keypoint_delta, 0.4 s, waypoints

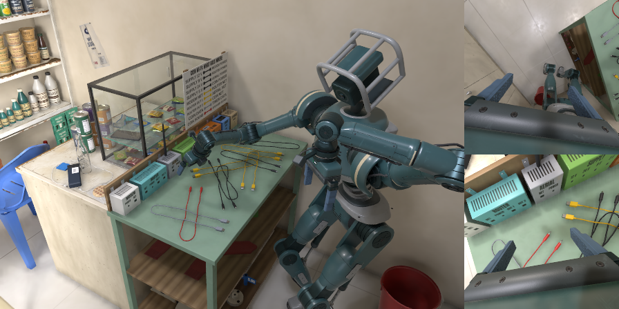R -166 881 1302, -38 85 36, 68 -1 73, 110. L 248 626 801, 0 100 0, -28 0 96, 110. Base. Camera 1800, 1 53 85, 100 -2 0

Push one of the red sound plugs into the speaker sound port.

R501514500512510502532512481 L500500500 B500500500
